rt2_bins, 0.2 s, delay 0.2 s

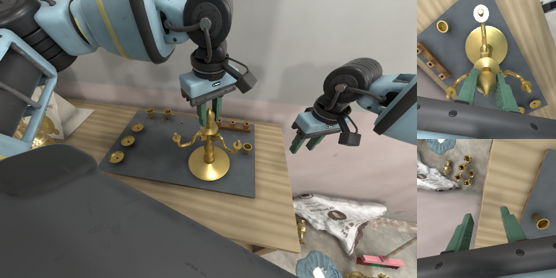R 542 -92 127, -1 0 -100, -63 78 0, 45. L 439 161 225, 0 0 -100, -86 52 0, 28. Base. Head 26 50. Camera 171 34 495, 58 28 -76, 43 -90 0

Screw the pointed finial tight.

0 128 128 128 128 128 128 151 129 128 128 128 128 46 219 128 128 128 128 128
